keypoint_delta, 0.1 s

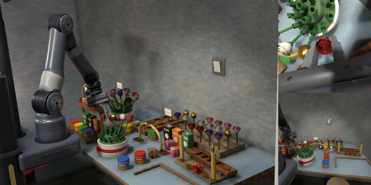R -225 580 1780, 24 90 -36, -97 24 -3, 27. Base. Camera 1557, -2 25 97, 100 7 0

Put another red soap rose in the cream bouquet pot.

R502508494496502501505499501 B500500500
